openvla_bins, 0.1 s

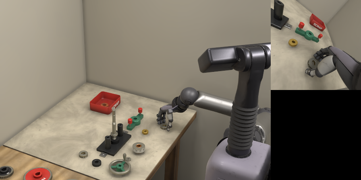R 119 145 1780, -14 91 40, -54 -41 73, 46, tips 13 10 104, 17 69 105, 4 69 106, -10 69 103. Base. Camera 1848, 1 -88 -48

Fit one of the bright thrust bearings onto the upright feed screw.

128 128 128 128 128 128 146 128 128 128 128 128 128 128 128 128 128 128 128 128 128 128
